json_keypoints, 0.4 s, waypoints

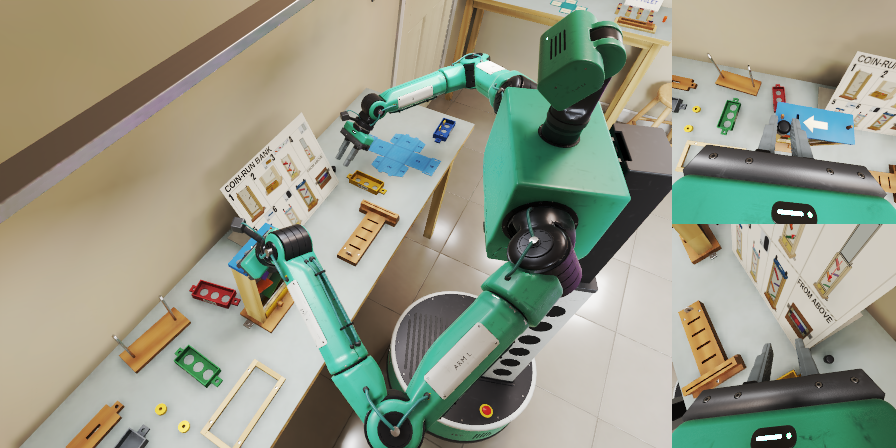R 557 -339 918, 42 45 -79, 73 -69 0, 33. L 682 245 1113, 63 -23 -74, -34 -94 0, 19. Base. Camera 365 752 1936, 12 -61 -78, -98 -19 -1
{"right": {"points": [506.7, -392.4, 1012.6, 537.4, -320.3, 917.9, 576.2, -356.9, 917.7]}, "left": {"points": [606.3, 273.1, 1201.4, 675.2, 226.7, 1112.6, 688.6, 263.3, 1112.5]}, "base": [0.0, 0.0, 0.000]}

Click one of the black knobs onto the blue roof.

{"right": {"points": [542.0, -469.4, 939.2, 581.9, -402.0, 844.5, 615.9, -443.2, 844.5]}, "left": {"points": [606.3, 272.9, 1201.5, 678.5, 235.4, 1112.7, 685.4, 254.2, 1112.6]}}
